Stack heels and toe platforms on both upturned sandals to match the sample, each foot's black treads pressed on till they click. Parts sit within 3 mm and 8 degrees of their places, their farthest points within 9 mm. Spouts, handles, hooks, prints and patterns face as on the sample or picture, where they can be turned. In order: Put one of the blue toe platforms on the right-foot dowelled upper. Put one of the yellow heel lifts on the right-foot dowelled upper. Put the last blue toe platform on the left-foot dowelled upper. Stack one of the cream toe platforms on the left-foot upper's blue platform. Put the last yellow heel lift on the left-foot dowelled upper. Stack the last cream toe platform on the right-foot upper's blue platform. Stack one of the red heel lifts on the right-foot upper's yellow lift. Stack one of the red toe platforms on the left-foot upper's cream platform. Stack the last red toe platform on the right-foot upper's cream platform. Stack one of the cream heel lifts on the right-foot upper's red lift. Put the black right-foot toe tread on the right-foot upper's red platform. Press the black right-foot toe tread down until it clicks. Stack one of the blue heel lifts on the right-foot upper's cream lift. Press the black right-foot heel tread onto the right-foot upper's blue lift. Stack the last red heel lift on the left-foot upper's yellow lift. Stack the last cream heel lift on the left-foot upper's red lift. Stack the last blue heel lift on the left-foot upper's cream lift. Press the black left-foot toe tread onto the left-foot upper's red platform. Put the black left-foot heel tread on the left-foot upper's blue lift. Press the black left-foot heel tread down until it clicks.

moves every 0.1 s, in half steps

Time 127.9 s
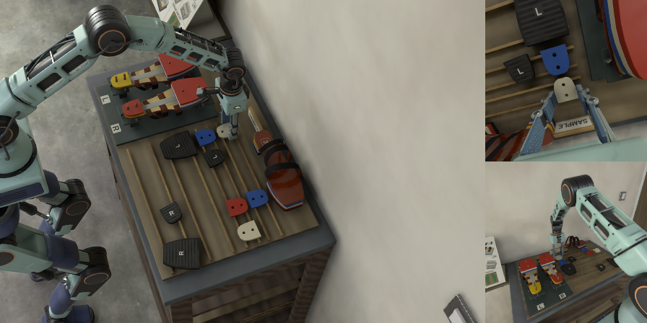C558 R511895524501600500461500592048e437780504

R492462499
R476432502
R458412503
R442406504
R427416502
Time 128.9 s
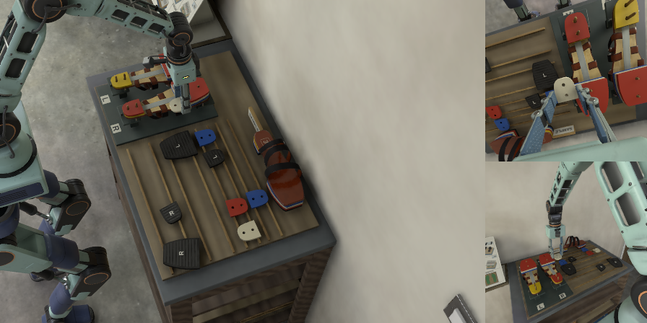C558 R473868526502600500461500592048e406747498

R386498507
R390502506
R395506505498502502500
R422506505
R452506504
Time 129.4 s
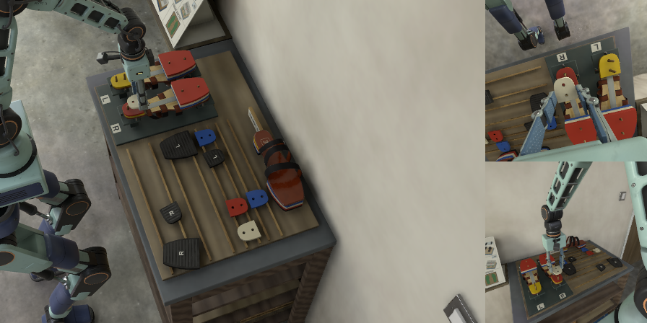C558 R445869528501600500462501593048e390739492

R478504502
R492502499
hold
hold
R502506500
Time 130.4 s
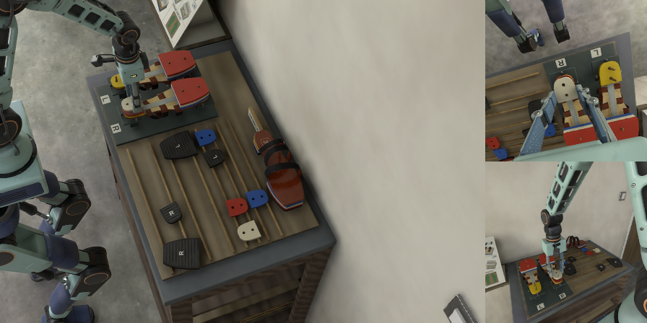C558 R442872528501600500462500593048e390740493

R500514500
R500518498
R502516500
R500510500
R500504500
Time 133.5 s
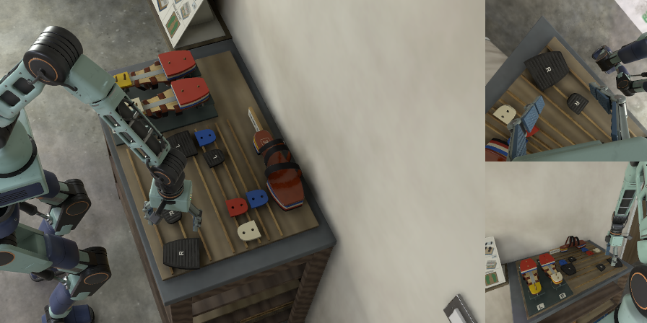C558 R478886434500600501400500508106e421753457

R529520422498472498500
R520512450498482498500
R510504478
R503500491500498498500
R500500500
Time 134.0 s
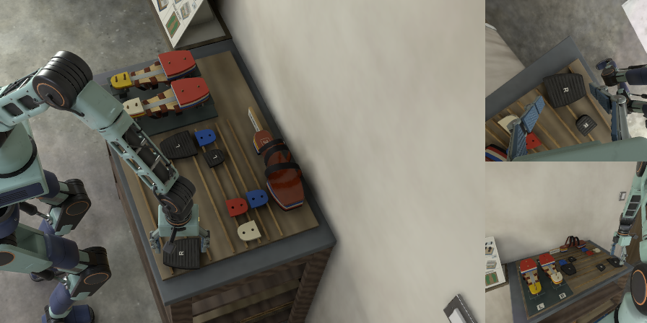C558 R482889421501600500400501493106e425758449

hold
hold
hold
R500518500
R500534500
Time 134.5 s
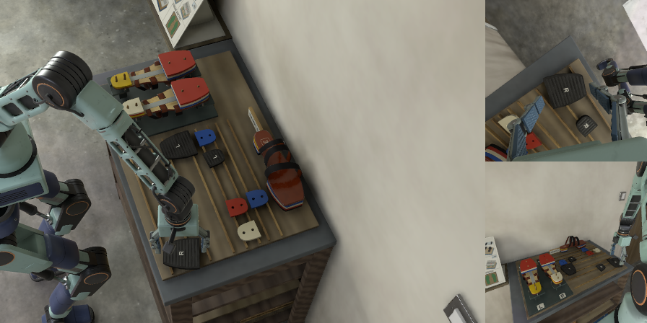C558 R482891421501600500400501493106e426758448

R500532500
R500522500
R500514500
R500510500
hold
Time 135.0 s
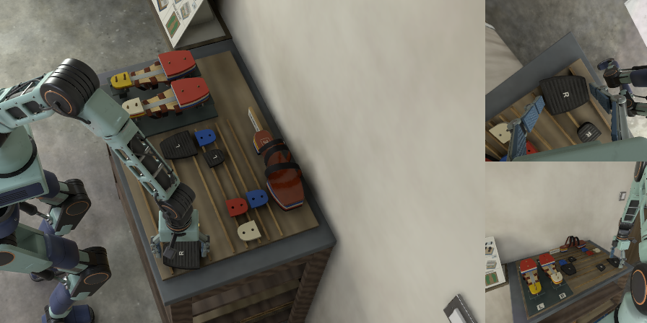C558 R482897421501600500400501493106e429761447

hold
R500500500498500500482
hold
hold
hold
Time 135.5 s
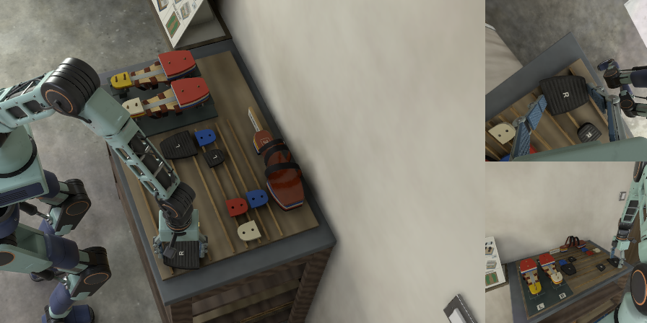C558 R482897421501600499400501493094e429761448

hold
hold
R501482506500502500500
R501466518500510500495
R499458553500534500500
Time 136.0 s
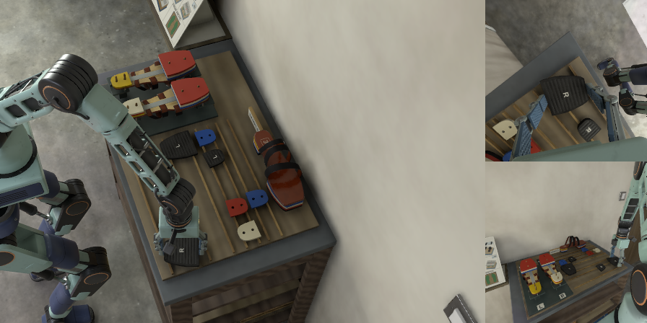C558 R483893423501600499400501496091e427759449

R499458587500558500500
R501464611500572502500
R499470616500576502500e487480589
R500474620500578500500e481482590
R500474622500578500500e477486583
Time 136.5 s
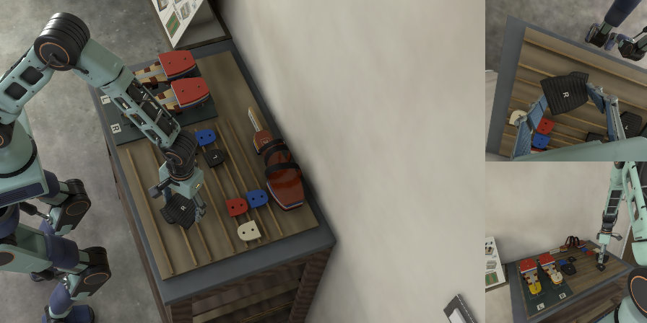C558 R482883452501600499419501559091e422752472

R499474616500578502500e476490575
R500474618502578502500e474494571
R500474622502578500500
R500474618500578500500
R500474620500580500500
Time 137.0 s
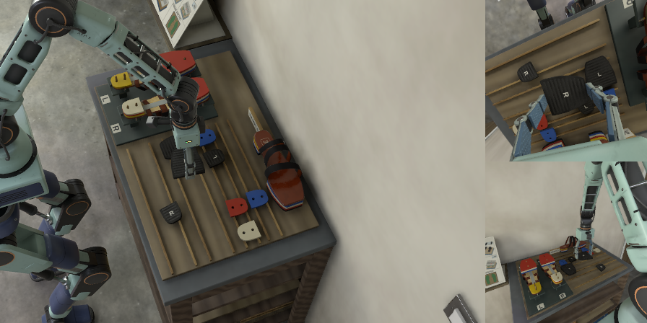C558 R482876485500600500480500598091e414750492

R500474620502578500500
R500474622502580500500
R500476618500580500500
R500482618500578500500
R500488620502578500500
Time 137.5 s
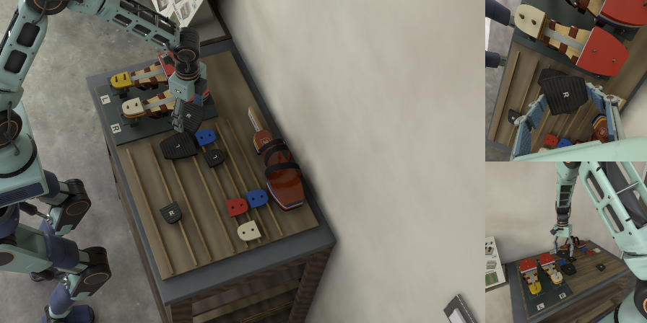C558 R482870518500600500553500585091e407754510

R502496617502580500500e483536570
R500504609502574500500
R500508583502554500500
R501506553502536500500
R500504524502518500500
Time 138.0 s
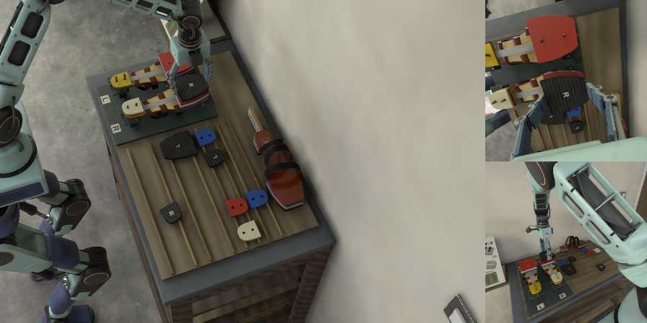C558 R481870544500600501591500542091e404763525

hold
hold
hold
R500504498
R499510496498498500500
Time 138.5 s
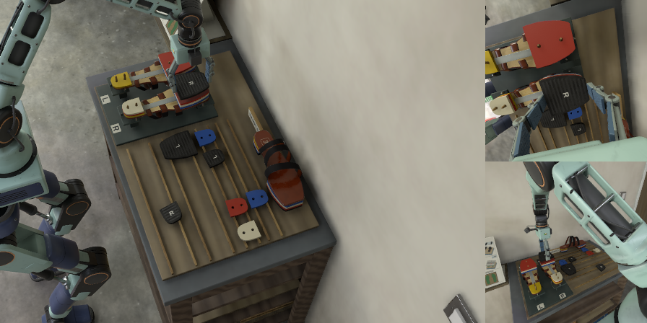C558 R481871545500600501592499540095e404763525

R500512498
R500510500
R500510500
R500510500
hold
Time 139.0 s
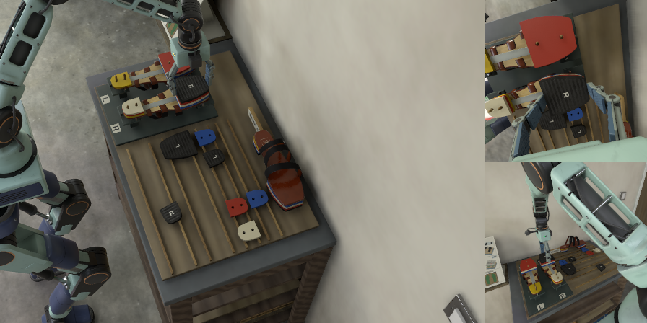C558 R481874545500600501591500540095e405765526

hold
R500506500
R500512500
R500518500500500500500
R500524500
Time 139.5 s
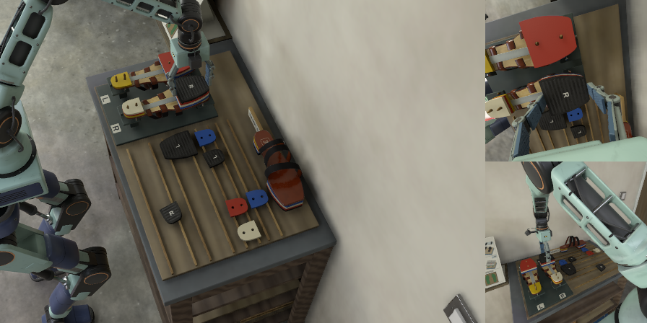C558 R481874545501600501591499540096e405765526

R500528500
R500528500
hold
R500524500
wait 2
R500516500
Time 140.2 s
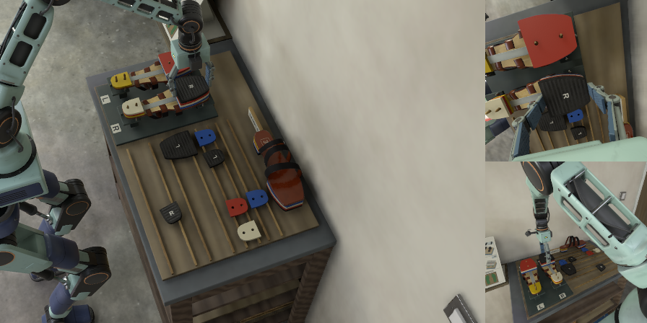C558 R481875545500600501591500540096e406766526

R500508500
R500502500
R500496500
R500494500
R500492500
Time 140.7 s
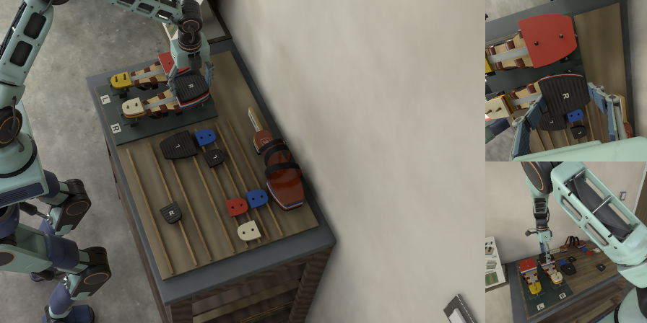C558 R481875545500600501591499540095e405765526

R500494500
hold
hold
R500496500
R500492500
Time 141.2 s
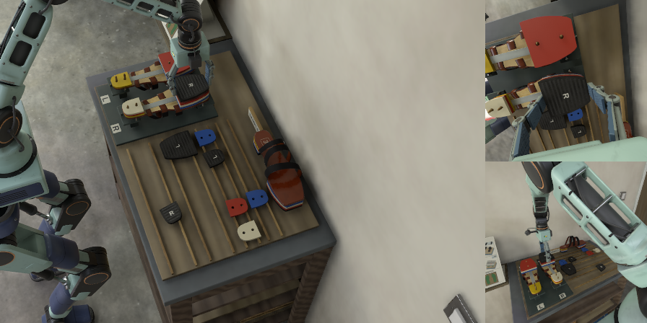C558 R481873545500600501591499540095e404764526

hold
hold
hold
R500504500
R500506500500500500510
hold
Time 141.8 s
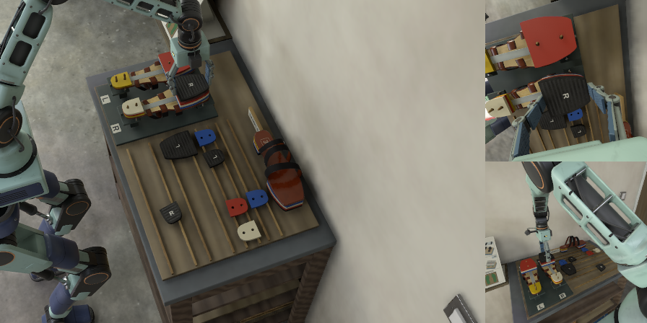C558 R481874545500600501591499540097e405764526

hold
hold
R500498500
R500482500
R500468500
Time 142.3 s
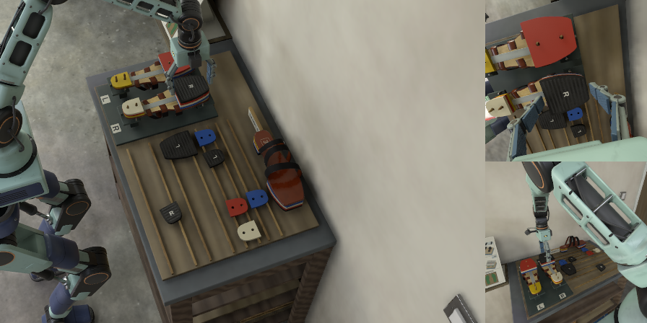C558 R481872545500600501591499540105e404764525

R500474500
hold
hold
R500500500500500500460
R500500500500500500460
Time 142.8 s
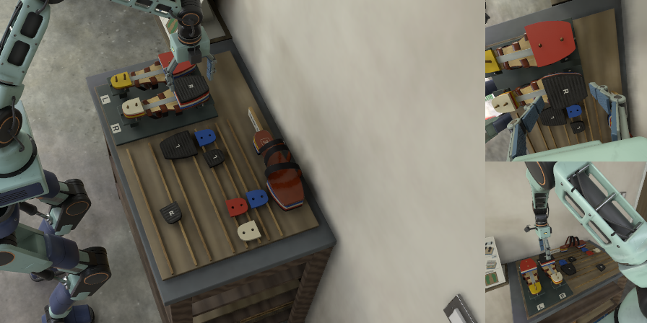C558 R481869545500600501591499540104e403762524

R500500500500500500460
R500502500500500500460
R500500500500500500460
R500500500500500500464
hold
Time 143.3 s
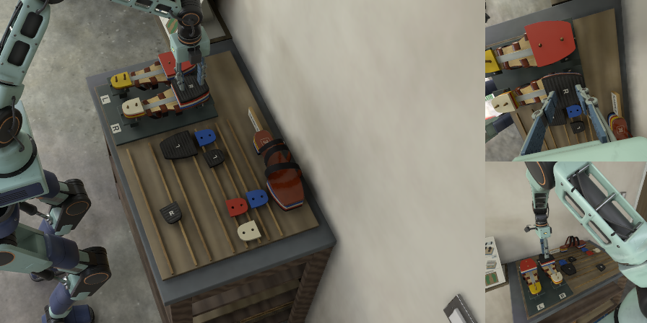C558 R481869545500600501591499540039e403763524

hold
hold
R500506500
R500510500
R500516500
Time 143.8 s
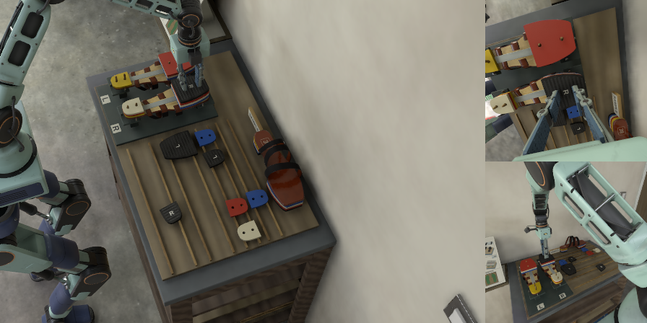C558 R481870545500600501591499540032e404763525

R500520500
R500524498
R500532500
R500538500
R500544500
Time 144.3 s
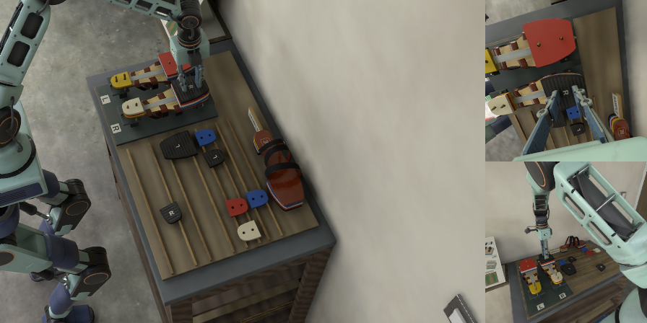C558 R481871545501600501591499540032e404764525

hold
hold
R500514500
R500490500500500500540e488494500
R500484498500500500540
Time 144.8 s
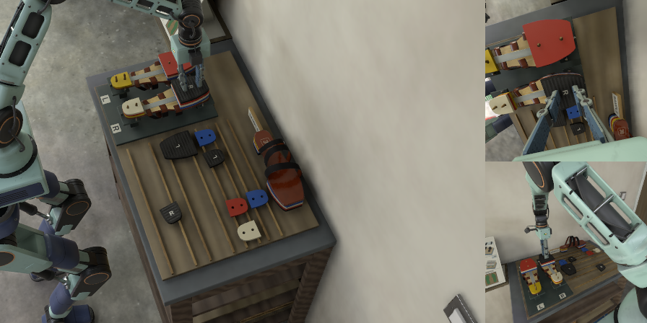C558 R481870545500600501592500540036e404764525

R498488498500500500540
R500498500500500500540
R500500500500500500540
R500500500500500500538
hold
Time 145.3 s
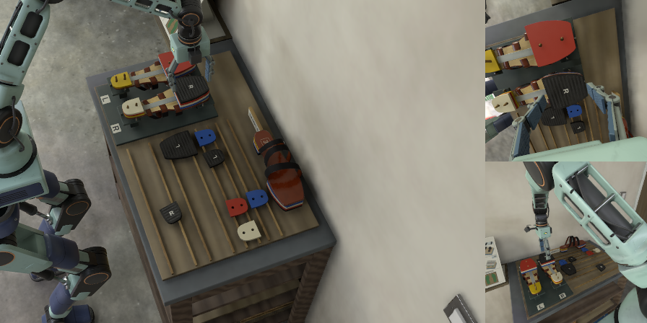C558 R481869545500600501592500540102e403763525

R500500500
R500502500
R500516500
R500530500
R500526500
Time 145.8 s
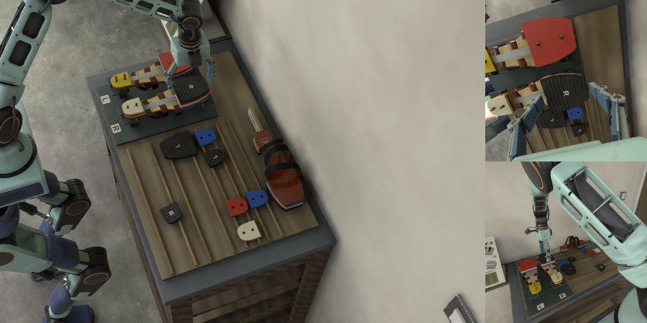C558 R481873545500600500592500540105e404764526

R500512500
hold
hold
R500500502500500500483
hold
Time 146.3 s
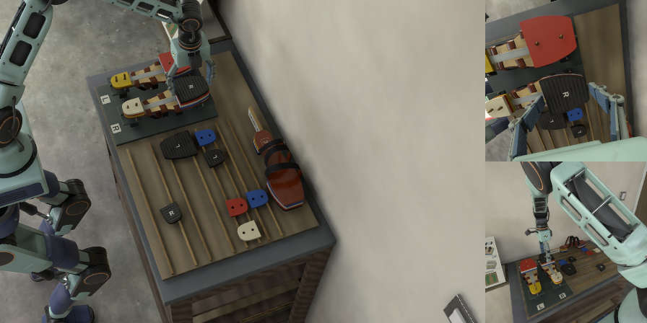C558 R481874545500600501592500540099e404765526

hold
hold
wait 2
R500498500500500498490
R500496500
R500494500
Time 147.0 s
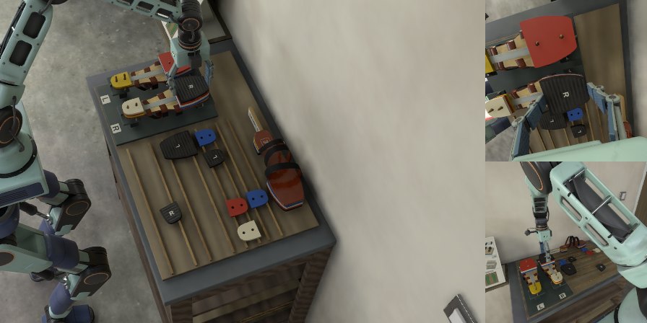C558 R481874545500600500592500540096e404765526

R500492500
hold
hold
R502496500
hold
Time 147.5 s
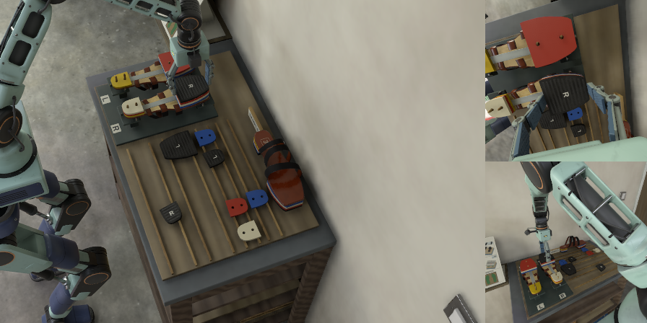C558 R481873545501600500592499540096e404764526

hold
R500502500
R500506500502500500510
R500506500500500500509
hold
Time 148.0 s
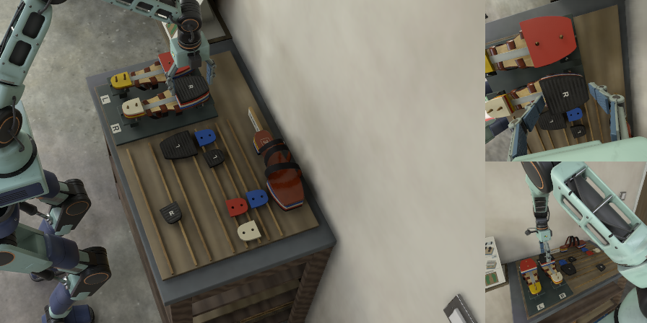C558 R481874545501600501591499540105e404764526

hold
hold
hold
R502482498
R507464491500506500460
R526460459500524500460
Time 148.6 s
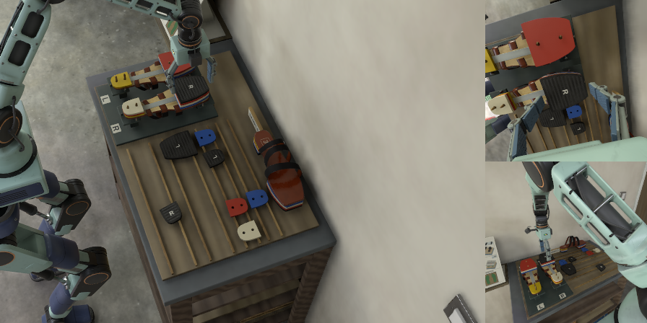C558 R482870544501600501592499539103e403763525

R548468425500544500460
R561482403500556502468
R564496396500562500500
R566506396500562500500
R566506396500562500500
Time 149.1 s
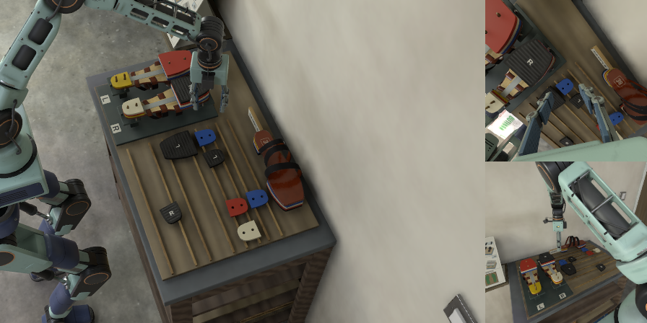C558 R497866519500600501599500488062e415766519

R568506389500564498500e561536478
R566506396500562498500
R564510398500560500500
R564520398500560500500
R562542400500558498500
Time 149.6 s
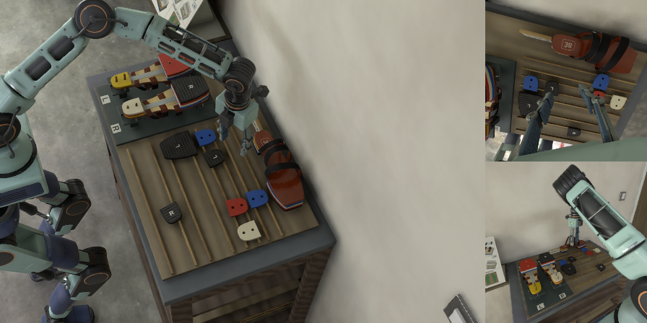C558 R516869489500600501575500433062e433778509

R556562411498552498500
R553572416498550498500
R548570425500544498500
R535552445500532498500
R524536463500522498500
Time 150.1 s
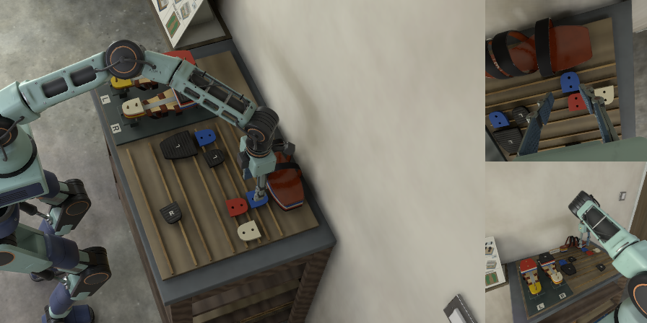C558 R529886467499600500539500408062e449795495

R512516486
R503504495500502498500
hold
hold
R498516502
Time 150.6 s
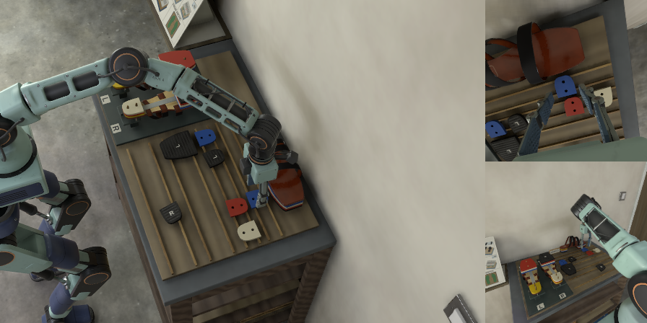C558 R531888465500600500535500406062e450797493

R498532502
R500534502e503520508
R500522500
R500514500
R500510500
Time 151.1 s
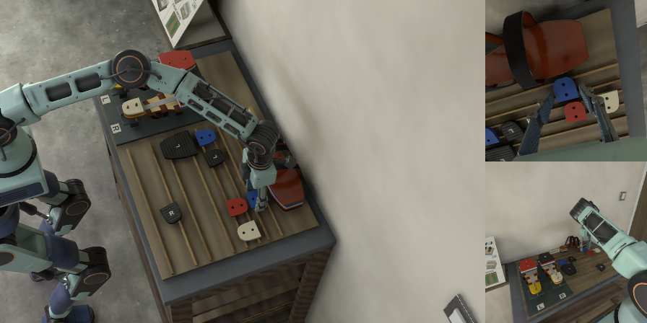C558 R531895466500600500535500406062e451801494

hold
hold
R500500502500500500483
hold
hold
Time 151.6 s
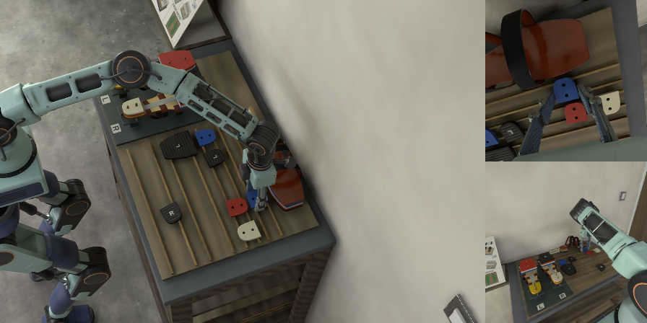C558 R531895466500600500535500406051e451801494

hold
hold
hold
R500482500
R500458500
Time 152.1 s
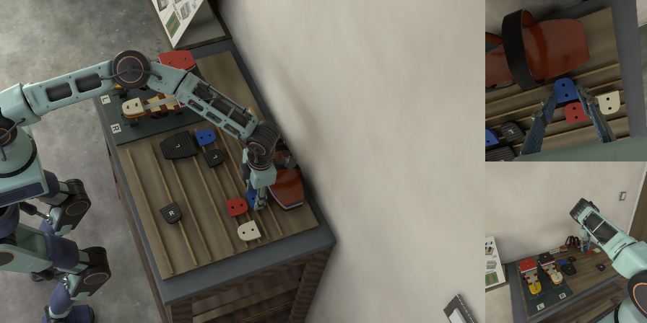C558 R531894466500600500535500406048e451801494

R500424500
R500400500
R500386500
R494386501500494500500
R471414519500470500500e469448521
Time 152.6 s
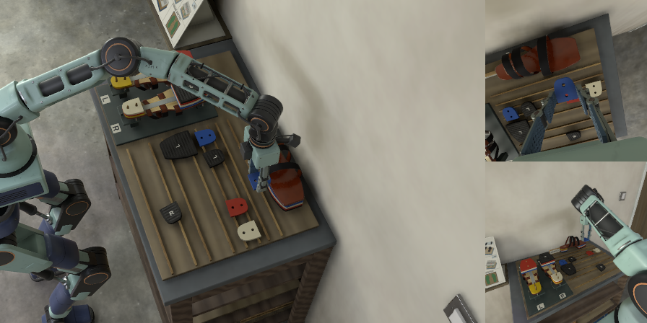C558 R530867466501600500537500407048e446788493

R446446540500444502500
R430478552498428502500
R422498554498420502500
R420510556500420502500
R418510556500418502500
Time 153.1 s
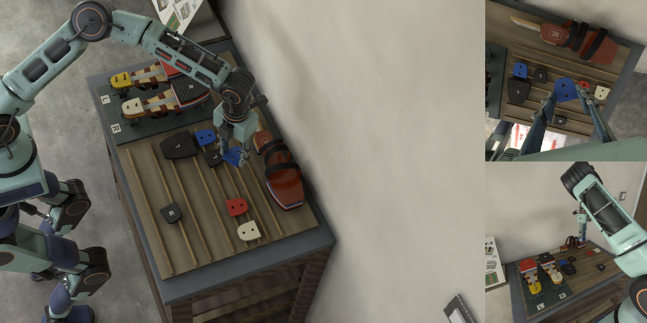C558 R512861479501600500586499449048e430770505

R418508556500418502500
R420506556500418500500
R420508556500416500500
R422508556498420502500
R422508556498420502500
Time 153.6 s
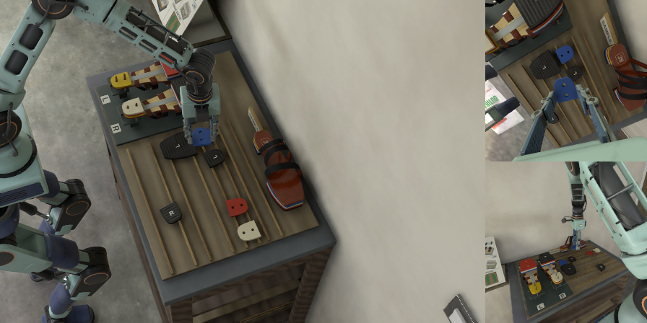C558 R490863494502600500597498525048e411754506

R420508556500418502500e441462490
R418506556500418502500
R420506556500418502500
R420508556500418502500
R424508553500420502500
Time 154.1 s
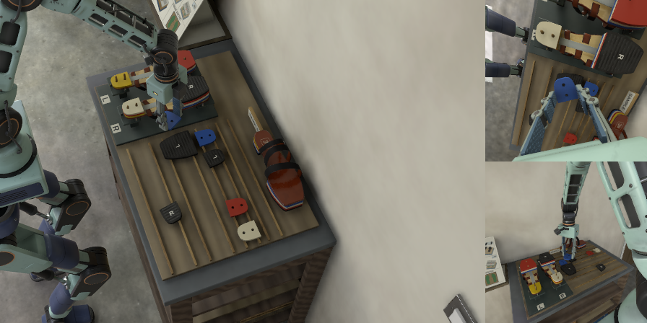C558 R467866510501600500550499586048e396744501

R422508554500420502500
R420506554500420500500
R422508554500422500500
R427510551500426502500
R446510540500442502500
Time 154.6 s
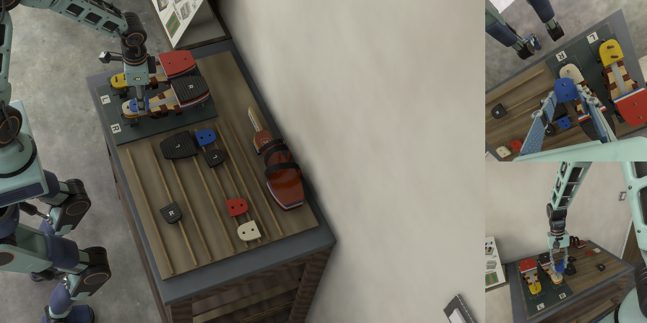C558 R446868525501600500478500597048e386740496

R466508524500464502500
R484504513500484502500
R494502503500496500500
hold
hold
